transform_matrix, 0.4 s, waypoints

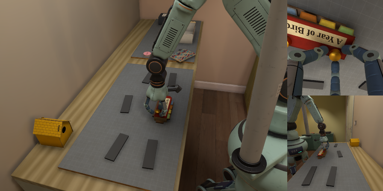R 321 258 54, 0 0 -100, -55 83 0, 32, tips 0 -24 146, 21 11 147, -20 12 147. Base. Camera -254 610 690, 70 -35 -63, -48 -88 -5
matrix: -0.833 -0.554 0.000 0.321 -0.554 0.833 0.003 0.258 -0.002 0.003 -1.000 0.054; gripper: 0.032; thumb: 0.000 -0.024 0.146; index: 0.021 0.011 0.147; middle: -0.020 0.012 0.147
base: 0.000 0.000 0.000

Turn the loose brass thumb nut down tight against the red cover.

matrix: -0.108 -0.994 0.002 0.322 -0.994 0.108 0.005 0.258 -0.005 -0.001 -1.000 0.053; index: 0.021 0.012 0.147; middle: -0.020 0.013 0.147
